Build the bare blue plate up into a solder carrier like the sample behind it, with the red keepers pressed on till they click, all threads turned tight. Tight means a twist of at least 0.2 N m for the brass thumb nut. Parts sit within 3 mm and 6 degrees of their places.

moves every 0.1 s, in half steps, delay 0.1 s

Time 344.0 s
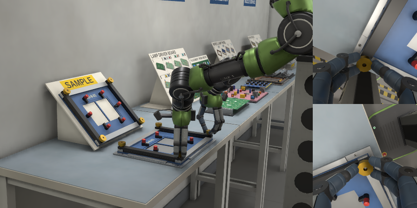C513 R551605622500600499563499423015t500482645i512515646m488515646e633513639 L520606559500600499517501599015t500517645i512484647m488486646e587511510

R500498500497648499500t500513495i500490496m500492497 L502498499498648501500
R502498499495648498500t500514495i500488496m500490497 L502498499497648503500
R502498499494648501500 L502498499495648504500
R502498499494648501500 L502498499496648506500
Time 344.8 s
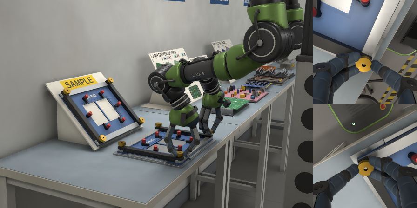C513 R551606622495600498418494443014t500483645i512515646m488515646e618518629 L520606559495600503597506476015t500517645i512484647m488486646e569517513

R498498496498650501500 L500498500499650503500
R498498496497650499500 L498498501496648502500
R498498496497648497500 L498498501496650500500
R497498497494648496500 L499498503494650501500
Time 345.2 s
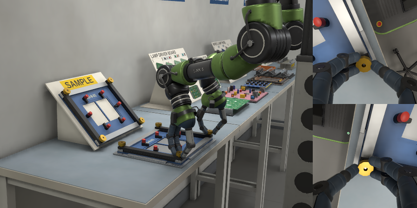C513 R551606622494600503403493522014t500483645i512514646m488514646e618518625 L520606559497600507547507412014t500517645i512485647m488486646e566517510

R497498499494650496500 L499498503493650503500
R497498499492650497500 L501498502494650505500
R497498499493648499500 L501498502494650507500
R498498501494648501500 L501498502496650506500
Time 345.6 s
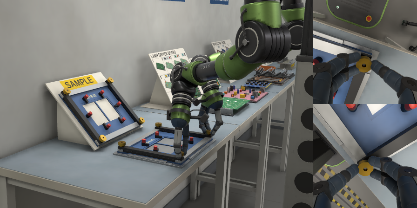C513 R551606621499600503451497587014t500483645i512514646m488514646e622517622 L520606559502600504468504405014t500517645i512485646m488486646e564516505

R498498501495648502500 L501498502496652506500
R500498500496648502500 L501498502500652504500
R500498500499648503500 L503498501502652504500
R500498500499636503500 L503498501502640504500
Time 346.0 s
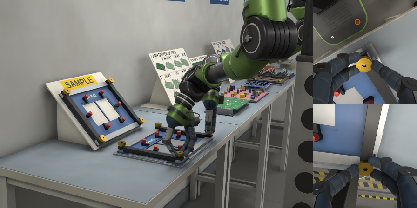C513 R551606621501600501532499595014t500483645i512514646m488514646e631514617 L520606559502600500408502460014t500517645i512485646m488486646e565513495

R500498500499618503500t500513495i500490496m500492497 L503498501502620504500
R501498502499600503500t500514494i500488495m500491496 L503498501503602503500
R501500502501588502500 L503498501503590503500
R500498500502574504500 L502498499503576503500
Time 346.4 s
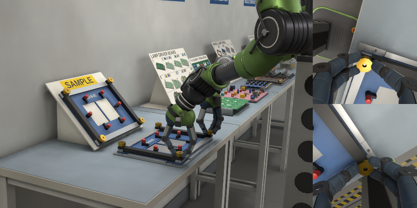C513 R550606622502600500586498552014t500483645i512514646m488514646e640510619 L520606559502600499405502530014t500518645i512486646m488487646e573509489

R499498498502562504500i500489495m500492497 L500498500504564505500
R499498498500542504500 L500496500503544503500
Rt500510497i500492497m500495499
Rm500495498
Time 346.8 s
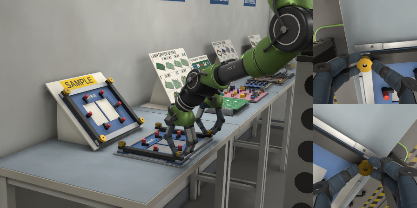C513 R550606622501600500599499517014t500483645i512514646m488514646e643509626 L520606559501600499422501563014t500518645i512486646m488487646e581507491

hold
hold
hold
Rt500505498i500495498m500497499 Lt500492497i500506498m500505498
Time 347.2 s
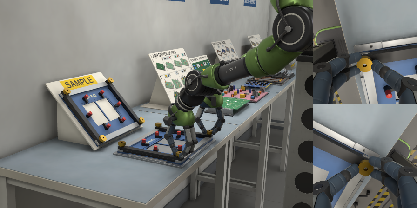C513 R550606622500600500599500513015t500483645i512515646m488515646e644509627 L520606559501600499425501566014t500518645i512486646m488487646e582507492

R500498500500496500500t500501500i500499500m500499500 L501498502503496501500t500499500i500501500m500501500
R502498499500482500500t500498500i500501500m500501500 L500496500501482502500t500501500i500499500m500499500
R503496501502464499500t500497500i500502500m500503500 L500496500500464500500t500502500i500498500m500497500
R503496501502444499500t500497500i500504500m500504500 L500496500500444500500t500503500i500496500m500496500
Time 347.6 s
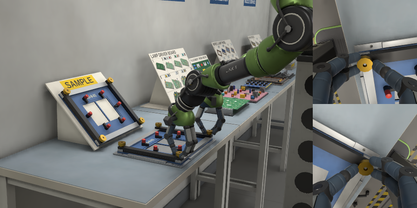C513 R550606622500600500599500516017t500481646i512516647m488516646e644509626 L520606559501600500423501564017t500520646i512485647m488486646e582507491

R500496500500430500500t500495500i500507500m500507500 L498496501501430502500t500505500i500492500m500492500
R497496499498420501500t500495499 L496496500501420502500t500505500
R497496499498406501500t500495499 L494496501501406502500t500505499m500494500
R497496499498384501500t500499500i500502500 L496496502501384502500t500500499
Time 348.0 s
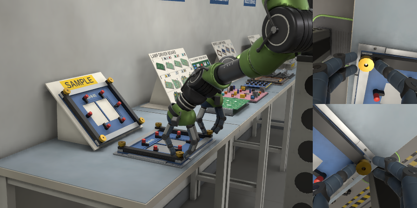C513 R551605622501600501588499548029t500476646i512522647m488522646e642510620 L520605559501600500406501534029t500525646i512478647m488480646e574508488

R497498499498366501500 L497496503499368503500t500499500m500498501
R498500501498356501500i500501500 L497498503498356501500
R500500500500352500500 L499498503499352498500
R501500502504352498500 L500498500500352496500t500499500
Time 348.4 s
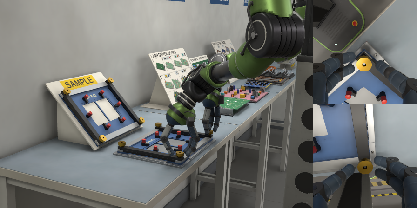C513 R551605621500600501537499593032t500474646i512523647m488523646e633513616 L520605559500600501406501467033t500526645i512476647m488476647e566512492

R503498501505352498500 L502500499502352495500
R504498500506352499500 L504500498504352494500
R504498500507352501500 L504500498505350496500
R504500500507350501500 L504498500505352498500
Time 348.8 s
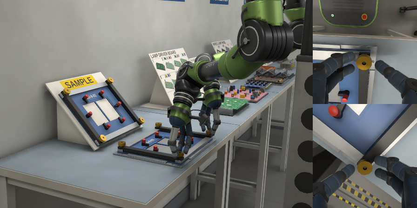C513 R551605622497600503457496590032t500475646i512524647m488523646e623516621 L520605559500600504461504408032t500525645i512476647m488476647e564515503

R503500501505350502500 L504498498505352498500
R503500501503352501500 L503498501504352498500
R501500502502352499500 L502500499502352499500
R500498500502352499500 L503500501499352498500
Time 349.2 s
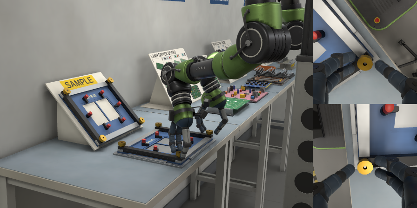C513 R551605622493600502404493528032t500475646i512524647m488523646e619518625 L520605559497600506542507410032t500525645i512476647m488476647e566517510

R502498499503352497500 L503498501498352496500
R502498499503352497500 L503498501499352494500
R502498499504352494500 L502498499499352494500
R500500500506352495500 L502498499501352493500
